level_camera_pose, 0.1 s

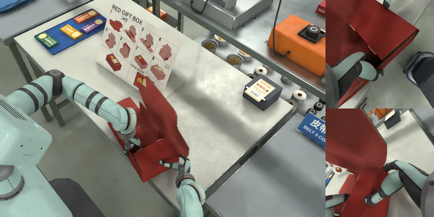R 15 998 570, -73 23 64, 67 40 62, 81, tips 14 -7 102, 18 83 106, 3 90 105. L -150 1026 597, -49 82 -30, -69 -57 -45, 33, tips 13 -44 99, 18 -89 104, -1 -92 105. Base. Camera 1870, -1 78 62, 100 1 0
R504750393427523564567540562081t500500500i500500500m500500500 L463757399451582470431443455033t500500500i500500500m500500500 B500500500

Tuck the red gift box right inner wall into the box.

R503750393426523564567540563066t499501500i499491502m500497501 L462759399449580468432440458036t502494497m505483496
